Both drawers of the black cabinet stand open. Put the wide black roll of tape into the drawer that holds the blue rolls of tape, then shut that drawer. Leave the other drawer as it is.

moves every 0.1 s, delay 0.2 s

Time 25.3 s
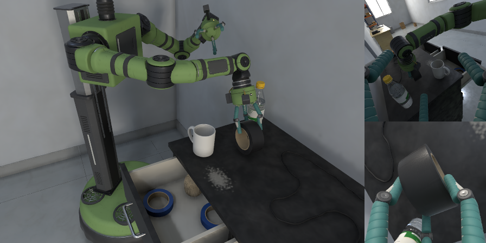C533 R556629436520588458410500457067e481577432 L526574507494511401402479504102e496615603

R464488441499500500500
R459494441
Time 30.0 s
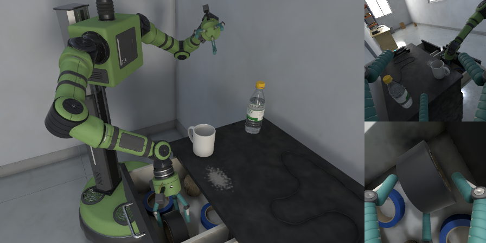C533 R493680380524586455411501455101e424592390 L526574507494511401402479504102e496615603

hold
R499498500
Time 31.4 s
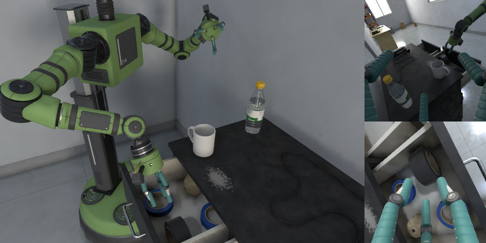C533 R479652377538587468415520451022e392577390 L526574507494511401402479504102e496615603

R430506489516496492500e439482532
R442518490516496494500
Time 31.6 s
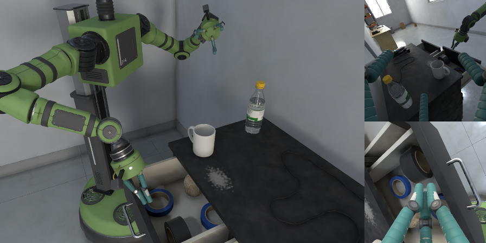C533 R467652375543587476417528451008e379573395 L526574507494511401402479504102e496615603

R462533494515496495500
R486541499512497496500
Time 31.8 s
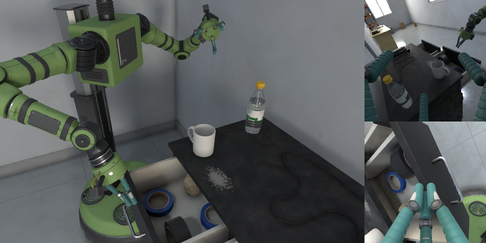C533 R457654374547587485420535452008e371570399 L526574507494511401402479504102e496615603

R507540506509498498500
R521530511
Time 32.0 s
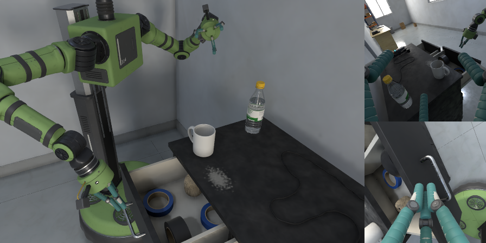C533 R452660373549587493422541453008e371571399 L526574507494511401402479504102e496615603

R527517515
R529508516
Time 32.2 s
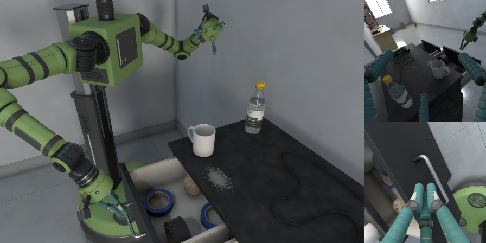C533 R455666374550586496422543454008e376572397 L526574507494511401402479504102e496615603

R532502517
R536501518
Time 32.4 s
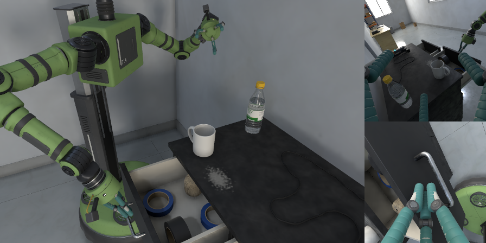C533 R459667377550587497422543454008e379574395 L526574507494511401402479504102e496615603

R546499522
R552499525
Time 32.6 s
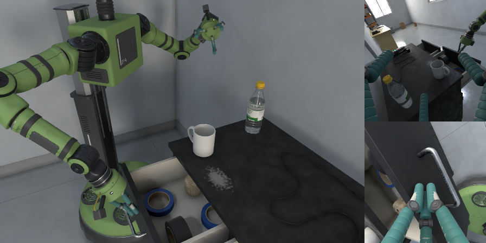C533 R463668379549587497422543454007e382575394 L526574507494511401402479504102e496615603

R556499527
R557499528
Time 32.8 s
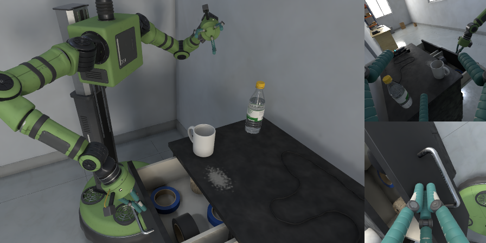C533 R470668383549587497422542454007e387576392 L526574507494511401402479504102e496615603

R557499528
R554498527
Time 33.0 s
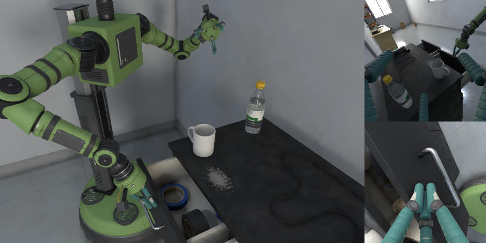C533 R479668387549587497422542454008e393578390 L526574507494511401402479504102e496615603

R550498525
R543498521
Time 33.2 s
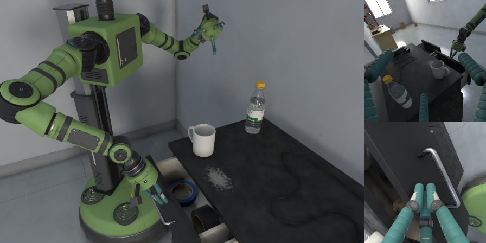C533 R487668391549587497422542454008e400581389 L526574507494511401402479504102e496615603

R534498517
R526498513
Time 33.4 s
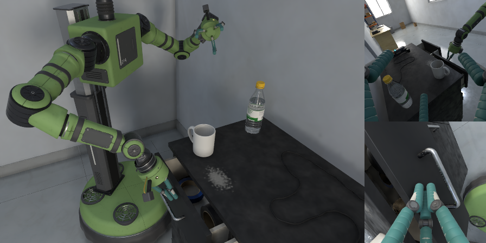C533 R494668394549587497422542454008e406583388 L526574507494511401402479504102e496615603

R521499511
R518499509e517501500
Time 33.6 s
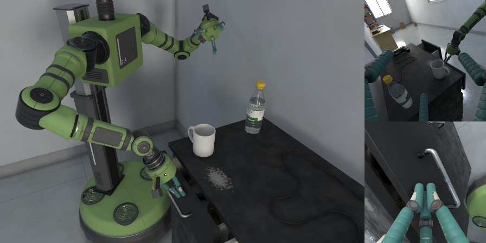C533 R498668397549587497422543454008e410584388 L526574507494511401402479504102e496615603

R516499508
R512499506
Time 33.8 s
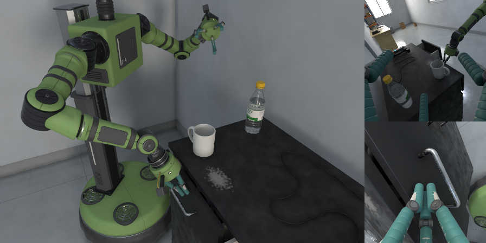C533 R501668398549587497422543454008e413584388 L526574507494511401402479504102e496615603

hold
hold
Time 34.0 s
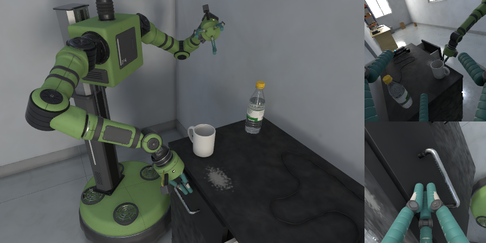C533 R504667399550587497422543454008e415584388 L526574507494511401402479504102e496615603

R500501500
hold
